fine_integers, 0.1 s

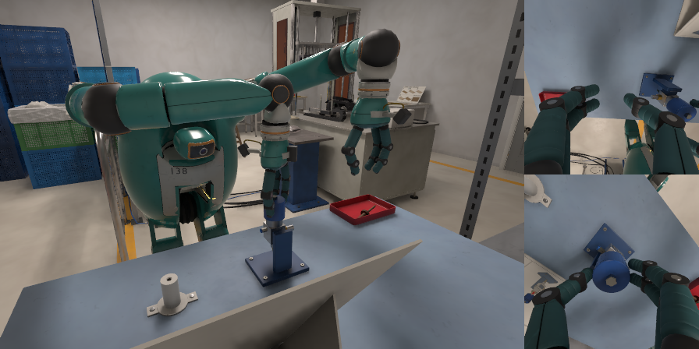R 456 99 160, 0 0 -100, -69 73 0, 48, tips 0 -34 146, 12 31 146, -12 32 146. L 529 283 237, 0 0 -100, -1 -100 0, 34, tips 0 26 145, 12 -25 146, -12 -25 147. Base. Camera 940 -181 424, -84 43 -33, 46 89 -1
45604,9853,16033,11572,-29163,8,4814,0,-3399,14555,1151,3099,14635,-1152,3151,14615,52867,28305,23683,31379,-115,-78,3393,0,2604,14497,1152,-2508,14637,-1151,-2490,14654,0,0,0

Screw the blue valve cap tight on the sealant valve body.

45606,9852,15933,17949,-25736,22,5032,0,-3470,14557,1152,3202,14633,-1152,3173,14612,52867,28303,23651,31378,-113,-84,3356,0,2615,14494,1151,-2457,14627,-1152,-2500,14648,-7,-2,-1
